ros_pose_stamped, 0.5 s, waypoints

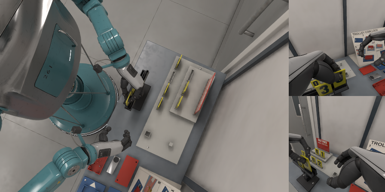R 357 -153 1053, -2 58 -81, 100 2 0, 45, tips 15 17 125, 21 77 125, 4 76 125. L 360 -24 1042, -5 -57 -82, -99 12 -3, 0, tips 15 -40 125, 21 -55 125, 5 -55 125. Base. Camera 450 -173 2100, -3 16 -99, 96 28 1
right_pose: {position: {x: 0.3575, y: -0.1532, z: 1.0527}, orientation: {x: -0.665, y: -0.680, z: -0.213, w: 0.221}}
right_gripper: {position: 0.0447}
right_thumb: {thumb_x: 0.0152, thumb_y: 0.0167, thumb_z: 0.1245}
right_index: {index_x: 0.0210, index_y: 0.0768, index_z: 0.1250}
right_middle: {middle_x: 0.0037, middle_y: 0.0760, middle_z: 0.1254}
left_pose: {position: {x: 0.3600, y: -0.0238, z: 1.0417}, orientation: {x: 0.630, y: -0.717, z: 0.208, w: 0.216}}
left_gripper: {position: 0.0000}
left_thumb: {thumb_x: 0.0147, thumb_y: -0.0405, thumb_z: 0.1246}
left_index: {index_x: 0.0208, index_y: -0.0546, index_z: 0.1250}
left_middle: {middle_x: 0.0046, middle_y: -0.0548, middle_z: 0.1250}
base: {forward: 0.0000, left: 0.0000, turn_left: 0.000}

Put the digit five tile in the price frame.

right_pose: {position: {x: 0.3575, y: -0.1534, z: 1.0527}, orientation: {x: -0.665, y: -0.680, z: -0.213, w: 0.221}}
right_thumb: {thumb_x: 0.0153, thumb_y: 0.0166, thumb_z: 0.1245}
left_pose: {position: {x: 0.3592, y: -0.0237, z: 1.0366}, orientation: {x: 0.629, y: -0.717, z: 0.207, w: 0.216}}
left_thumb: {thumb_x: 0.0160, thumb_y: -0.0533, thumb_z: 0.1199}
left_index: {index_x: 0.0203, index_y: -0.0467, index_z: 0.1219}
left_middle: {middle_x: 0.0048, middle_y: -0.0500, middle_z: 0.1226}
base: {forward: -0.0001, left: -0.0001, turn_left: 0.000}
